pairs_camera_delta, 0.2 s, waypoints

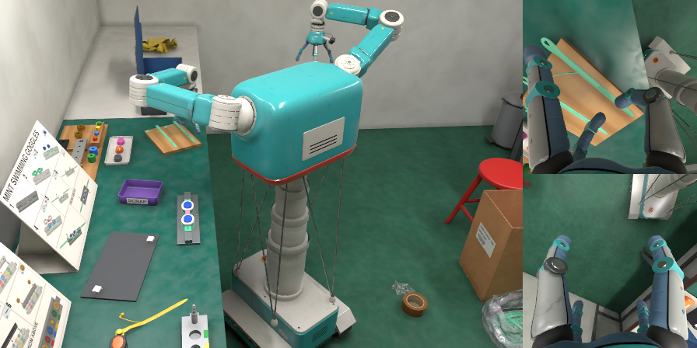R 227 -489 2175, -3 84 55, -100 -7 4, 126, tips 0 -73 123, 72 0 123, 0 72 123, -72 0 123. L -295 -203 2057, -5 83 55, 85 -26 46, 22, tips 0 18 111, 95 0 109, 0 -18 111, -96 0 108. Base. Camera 1043, 4 -83 -55

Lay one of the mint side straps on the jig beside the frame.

R: position x=+1 y=+0 z=+0 rotation rx=+0.0 ry=-0.1 rz=-0.4 | L: position x=-35 y=-8 z=+9 rotation rx=+0.2 ry=-0.2 rz=+0.0 grip=+1 thumb thumb_x=+0 thumb_y=+0 thumb_z=+1 index index_x=+1 index_y=+0 index_z=-1 middle middle_x=+0 middle_y=-1 middle_z=+1 ring ring_x=+0 ring_y=+0 ring_z=+1 | base forward=+2 left=+0 turn_left=+0.3
